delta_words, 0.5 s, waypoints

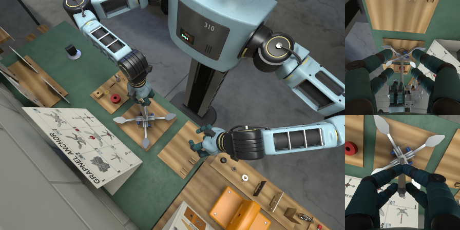R -105 638 335, 0 100 0, 91 0 -42, 0, tips 19 -4 129, 19 5 130, -19 11 131, -19 -14 131. L 112 605 156, -38 89 27, -58 0 -81, 30, tips 18 23 131, 19 -23 131, -19 -24 131, -19 23 131. Base. Camera 843, 3 92 38, 100 -3 0

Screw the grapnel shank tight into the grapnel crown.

R left 3 away 2 ccw 9 open 21t500486502i500513501m500509500r500495500 L right 0 tipaway 0i500500500m500500500r500500500
